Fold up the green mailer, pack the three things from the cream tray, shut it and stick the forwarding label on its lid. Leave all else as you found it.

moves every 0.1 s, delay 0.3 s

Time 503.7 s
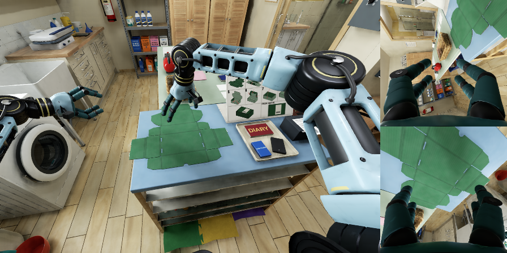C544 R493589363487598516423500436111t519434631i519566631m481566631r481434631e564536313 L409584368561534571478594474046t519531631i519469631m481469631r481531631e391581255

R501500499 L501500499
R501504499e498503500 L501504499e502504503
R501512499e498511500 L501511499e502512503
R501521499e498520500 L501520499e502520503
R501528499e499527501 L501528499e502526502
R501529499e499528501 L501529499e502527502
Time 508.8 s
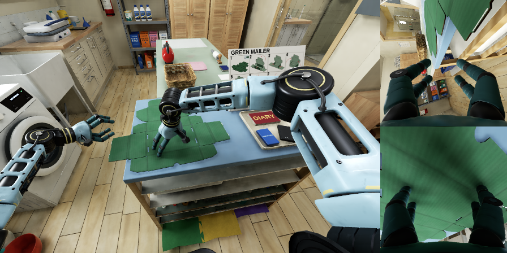C544 R480617344485598515429500430111t518432630i519568630m481566631r481434631e560544316 L410615367561535571477594473046t519531631i519469631m481469631r481531631e396592254

R488507481t501512504i500493503
R487507481500497501500
R487507481t501513504
R488507482501497500500
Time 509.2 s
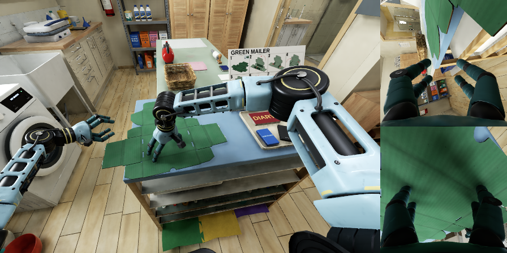C544 R476617338485598514432500427111t519432630i519567631m481566631r481434631e556544315 L410615367561535571477594473046t519531631i519469631m481469631r481531631e396592254

R492507486i500494502
Rt500512504i500494502
hold
hold
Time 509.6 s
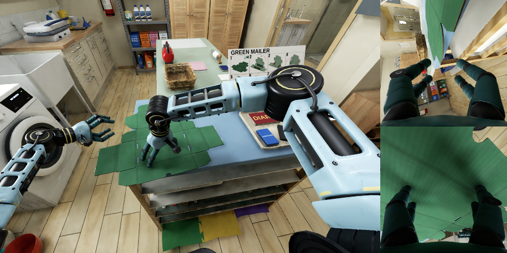C544 R472617333485598514434500425111t519434631i519566631m481566631r481434631e554543315 L410615367561535571477594473046t519531631i519469631m481469631r481531631e396592254

R500507496504500504500i500496501 L510501505499501500500
R501507496507500507500 L518502512499502500500
R502506495510500510500i500497501 L526502516
R503507495510500510500 L527502515500502500500
R502507495510499510500t501510503i500498501 L526501512
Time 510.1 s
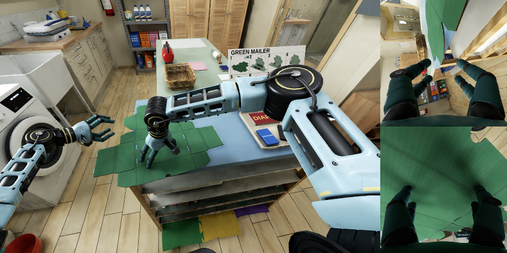C544 R472617332484598514434500425111t519435631i519564632m481566631r481434631e554543315 L410616367561535571477594473046t519531631i519469631m481469631r481531631e396592254

R502507495510499510500t501509503 L524501509
R502507495510499510500 L524499507
R502507494510499510500t501508503i500498501 L523498506501501501500
R502508494510499510500 L521489504504506505500
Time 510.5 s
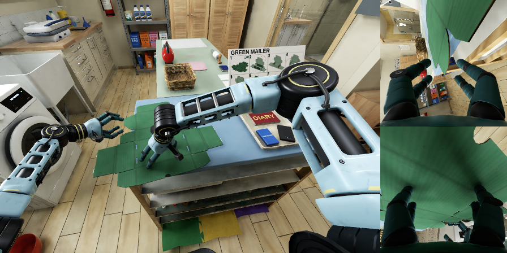C544 R472616332471592526433500425111t518436632i519565631m481566631r481434631e561541315 L420616373563536569476593473046t519531631i519469631m481469631r481531631e401592260

R502508494510499509500i500499501e516519502 L517478502509512510500
R501508495507499506500t502507502 L519472500513517513500
L526470499515519513500
Rt502506502i500501500 L528471496515520512500t501493500
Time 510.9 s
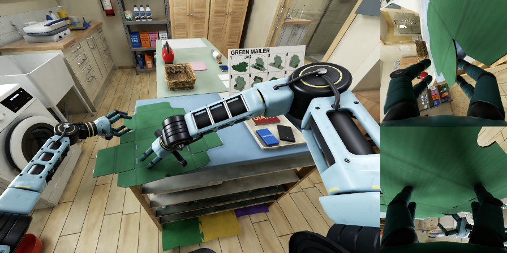C544 R473615331461585535433500425111t518435632i519564631m481566631r481434631e566542315 L427615375564536568474593475046t519531631i519469631m481469631r481531631e402592261

R500509498 L528470493516520511500t501486500
Ri500503499 L522473489516519511500t501488500r500496500
Rt502506502 L513475484517519511500t500494499i500512498m500512498r500489498
Ri500503499 L509476480517518511500t500488497i500523494m500523494r500478494
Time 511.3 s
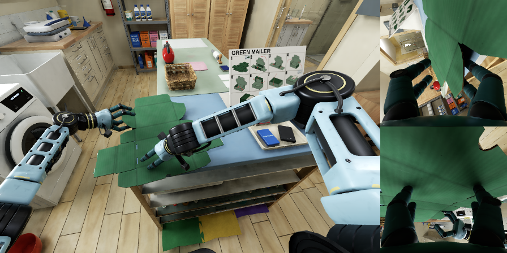C544 R473615330455580539434500425111t518435632i519563632m481566631r481434631e570546315 L436605374573537558454589501051t518537631i519469631m481469631r481533631e404587266

Rt502504501 L510477476519517511500t500488497i500523493m500523493r500479494
Rt503504501 L511479472520515512500t500491498i500512497m500512497r500490498
Rt503503501i500504499 L511480469521514512500t500493499i500504500m500504500r500500502
L511484467521513512500t500496500i500498503m500498503r500507504e487510479
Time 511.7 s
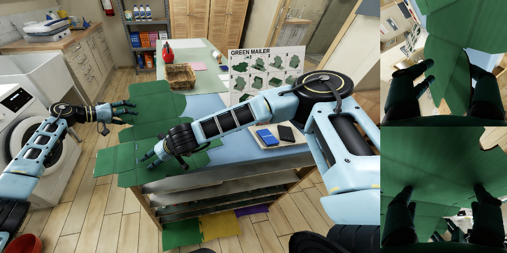C544 R473615331456580540434501425111t518436632i519564632m481566631r481434631e570546315 L440598369579536550446581525036t519531631i519479629m481479629r481524630e403586266

Rt503502501 L512487465521513512500t500497500i500496503m500495503r500507503e488511478
Ri500505498 L512491464521513511500t500498500i500495503m500495503r500506502
L512495463522513511500t500498500i500495502m500496502r500501500
Rt503501500 L511499462522513511500t500499500i500496501m500497501
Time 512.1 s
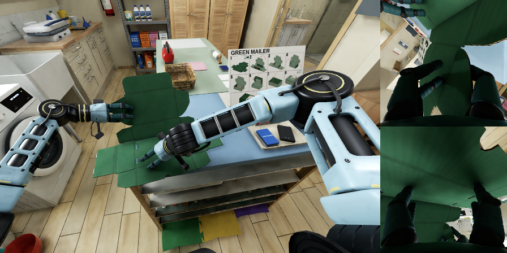C544 R473615331456580540434501425111t518436632i519564632m481566631r481434631e569546315 L444591358581536545442560556021t519526630i519490627m481489628r481517629e396589257

Ri500506498 L510503462522513511500i500496501m500497501r500501500
Rt503500500 L509508462521513511500m500497501
Ri500506498 L509512464521512510500
Rt503500500i500504498 L508516465522512510500t500498500i500498501
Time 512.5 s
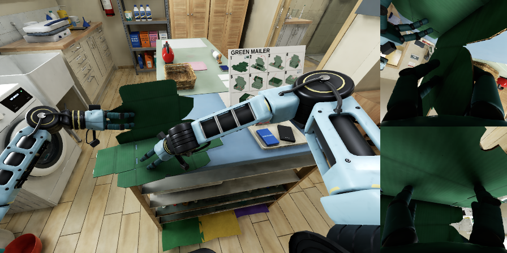C544 R473615331455580540434500425111t519436632i519565632m481566631r481434631e570545315 L447589347582536544445537575027t519528631i519485630m481485630r481520630e393592250

Rt503500500 L508518467521511510500m500499500r500501501
Ri500502498 L506514477515508507500t500498500
Rt503499500 L502506490506503503500
Ri500501499 L497493510492497496500
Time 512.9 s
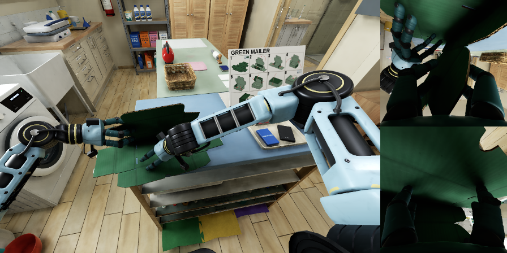C544 R473615331455580540434501425111t519435632i519568631m481566631r481434631e569546315 L450592334584536541453508588030t518529631i519482630m481482631r481521630e390595240

L491484526481492491500
Rt503500499 L487481538474488488500
Ri500501500 L484483542471486487500
Rt503499499 L480489542471485487500
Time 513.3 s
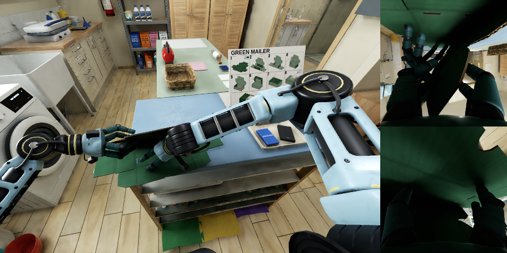C544 R473615331456580540434501425111t519434632i519568630m481566631r481434631e569546315 L451595330584535541458496591032t518530631i519482631m481480631r481521631e389596236

Ri500500501 L474493539473485487500
L464498529478487489500t500504500i500487500m500488500r500510500
Ri500499501 L456500518483489491500
L449501505489493494500t500504500r500508500
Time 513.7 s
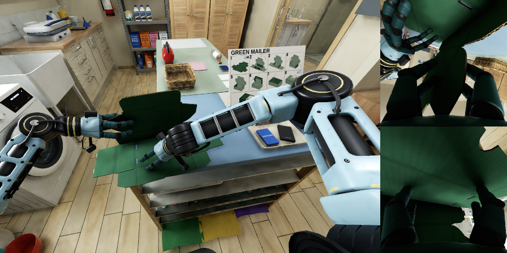C544 R473615331455580540434501425111t519434631i519568630m481566631r481434631e569546315 L445589345583536542447535577030t518528631i519482631m481481631r481521631e392590250

L449501496494495497500t500502500
Ri500498501 L464501494t500501500m500498500
L482500496499499500500t500499500
hold
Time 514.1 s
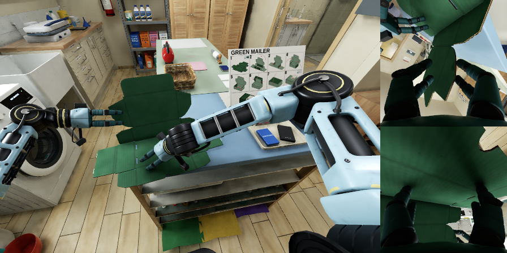C544 R473615331455580539434500425111t519434631i519568631m481566631r481434631e569546315 L430589351583536544444555562046t518532631i519470631m481470631r481530631e391587252

hold
Ri500498501
Rt502500501
hold
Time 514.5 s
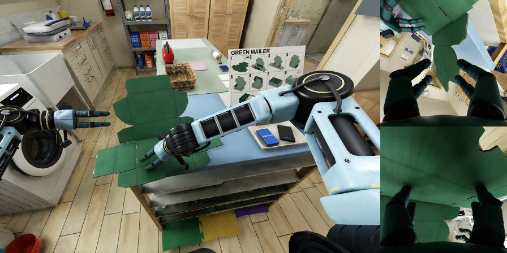C544 R473615331455580539435500424111t519434631i519567631m481566631r481434631e570546315 L423589349582536544443556560047t518531631i519469631m481469631r481531631e390586251

Ri500497501
L501501501
hold
hold
hold
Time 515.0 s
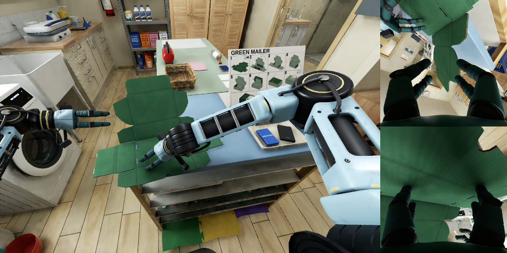C544 R473615331455580539434500425111t518433632i519567631m481566631r481434631e569546315 L423589349582536544443556560046t518531631i519469631m481469631r481531631e390586251

R502499500t501506500i500492501m500494500r500506500 L515498487495498513500e491494489
R502490501500501500500t500512500i500487501m500488500r500512500 L530496473491495526500e483487481
R504487505494504501500t500512500i500486501 L542494462488494536500
R506487510487506502500t500511500i500488500m500489500r500511500 L546494458488495538500
R508491514481508503500t500510499i500490499m500489499r500511499 L543498463491501538500
